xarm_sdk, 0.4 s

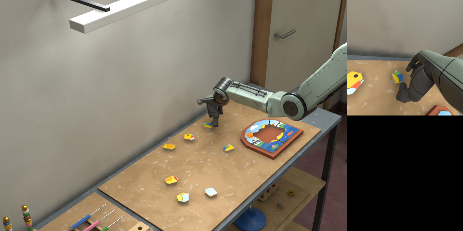R 740 -107 45, 0 0 -100, 77 -64 0, 26, tips 22 25 129, 22 88 131, 8 52 89, -13 48 80. Base. Camera -359 1302 1227, 58 -61 -54, -74 -68 -2
arm.set_servo_cartesian([740.5, -107.2, 44.7, -180.0, -0.1, 50.0])
arm.set_gripper_position(193)
arm.move_thumb(22.1, 24.6, 129.0)
arm.move_index(22.1, 87.6, 130.9)
arm.move_middle(8.1, 52.0, 89.0)
arm.move_ring(-13.0, 48.1, 79.8)
base.move(0.0, 0.0, 0.0)

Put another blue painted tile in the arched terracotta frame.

arm.set_servo_cartesian([748.1, -97.4, 23.6, -179.9, 0.0, 49.9])
arm.set_gripper_position(189)
arm.move_thumb(22.2, 25.5, 129.0)
arm.move_index(22.1, 86.6, 130.9)
arm.move_middle(8.1, 52.0, 89.1)
arm.move_ring(-13.0, 48.1, 79.9)
